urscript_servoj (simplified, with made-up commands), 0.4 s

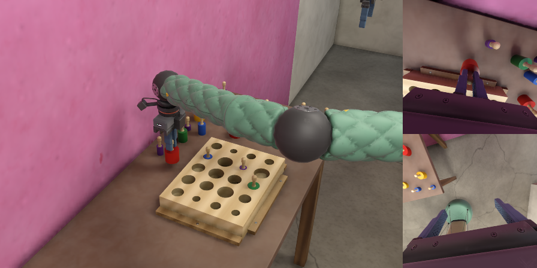R joints 106 59 -83 119 -73 103 -126, 636 -275 317, 0 0 -100, 14 -99 0, 110. L joints 105 48 -117 72 104 -78 28, 931 492 88, 0 0 -100, 14 -99 0, 13. Torso joints 524. Camera 158 1380 942, 49 -66 -57, -81 -59 -1
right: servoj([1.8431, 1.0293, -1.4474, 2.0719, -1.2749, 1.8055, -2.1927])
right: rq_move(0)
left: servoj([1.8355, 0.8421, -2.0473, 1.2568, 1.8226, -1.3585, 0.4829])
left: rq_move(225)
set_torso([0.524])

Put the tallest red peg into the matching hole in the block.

left: servoj([1.9494, 0.9572, -2.0619, 1.4305, 1.8060, -1.4237, 0.5397])
left: rq_move(255)
